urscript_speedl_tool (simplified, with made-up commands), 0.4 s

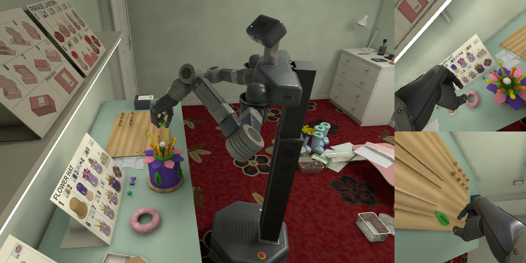R -221 807 1534, 14 89 43, -96 1 29, 8, tips 15 30 125, 16 64 126, 6 44 74, -10 41 66, -22 39 60. L -135 511 874, 0 100 0, 100 0 6, 6, tips 15 -31 124, 16 -62 125, 6 -43 74, -10 -40 66, -21 -39 59. Base. Camera 1730, 0 53 85, 100 0 0

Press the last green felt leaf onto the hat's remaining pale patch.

right: speedl(in_tool([0.032, 0.047, 0.069, 0.02, -0.13, 0.03]), a=5)
right: rq_move(233)
right: set_thumb([0.000, 0.000, 0.000])
right: set_index([0.000, 0.000, 0.000])
right: set_middle([0.000, 0.000, 0.000])
right: set_ring([0.000, 0.000, 0.000])
right: set_little([0.000, 0.000, 0.000])
left: speedl(in_tool([-0.001, 0.000, 0.000, 0.00, 0.00, 0.00]), a=5)
left: rq_move(236)
left: set_thumb([0.000, 0.000, 0.000])
left: set_index([0.000, 0.000, 0.000])
left: set_middle([0.000, 0.000, 0.000])
left: set_ring([0.000, 0.000, 0.000])
left: set_little([0.000, 0.000, 0.000])
set_base([0.000, 0.000, 0.000])
